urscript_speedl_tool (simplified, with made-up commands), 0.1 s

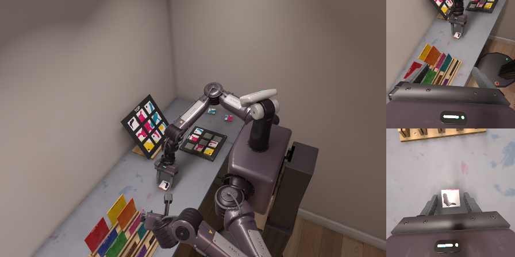R -175 1149 827, -19 91 -38, -89 0 45, 64. L -141 894 497, -23 73 64, 95 32 -2, 110. Base. Camera 1180, -2 68 73, 100 3 0

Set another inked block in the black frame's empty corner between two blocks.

right: speedl(in_tool([-0.008, -0.001, 0.015, 0.07, -0.03, 0.03]), a=5)
right: rq_move(199)
left: speedl(in_tool([0.000, 0.000, 0.000, 0.00, 0.00, 0.00]), a=5)
left: rq_move(0)
set_base([0.000, 0.000, 0.00])
